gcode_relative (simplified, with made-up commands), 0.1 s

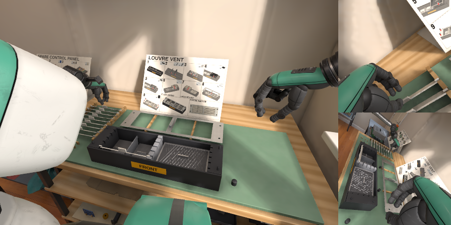R 426 -403 263, 11 15 -98, 54 82 19, 15, tips 15 32 124, 23 61 125, 6 62 125, -10 41 66, -21 39 60. L 773 230 79, 10 -2 -99, -98 15 -10, 11, tips 15 -34 125, 24 -60 126, 6 -60 126, -10 -40 66, -21 -39 60. Base. Camera 24 -216 499, 84 12 -52, 14 -99 -1

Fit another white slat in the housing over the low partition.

T1 G91 G1 X0.0 Y0.0 Z0.0 A0.0 B0.0 C0.0 S14.9
T2 G91 G1 X0.3 Y0.4 Z-5.9 A0.0 B0.0 C0.0 S11.2
